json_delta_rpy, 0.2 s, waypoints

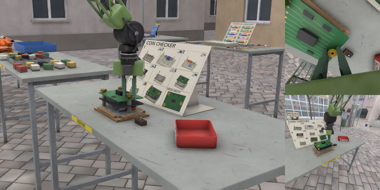R 870 14 932, 0 0 -100, 76 -65 0, 25. Base. Camera 264 -1069 1245, 51 83 -24, 85 -52 0

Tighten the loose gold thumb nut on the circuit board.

{"arm": {"position": {"x": 0.0, "y": 0.0, "z": 0.1}, "rotation": {"roll": 0.0, "pitch": 0.0, "yaw": -21.0}, "grip": 0.13}}
